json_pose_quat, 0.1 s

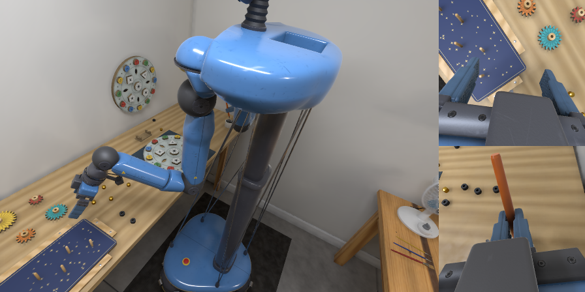R 285 -597 127, 84 14 -52, 16 -99 0, 11. L 356 487 187, 36 38 -85, 72 -70 0, 94. Base. Camera -219 734 880, 29 -74 -61, -87 -46 15
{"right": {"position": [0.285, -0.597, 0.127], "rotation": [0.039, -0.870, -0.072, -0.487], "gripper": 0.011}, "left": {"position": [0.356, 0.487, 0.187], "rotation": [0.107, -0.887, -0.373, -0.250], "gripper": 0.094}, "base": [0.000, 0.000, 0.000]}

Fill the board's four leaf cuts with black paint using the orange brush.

{"right": {"position": [0.285, -0.596, 0.105], "rotation": [0.039, -0.870, -0.073, -0.486], "gripper": 0.000}}
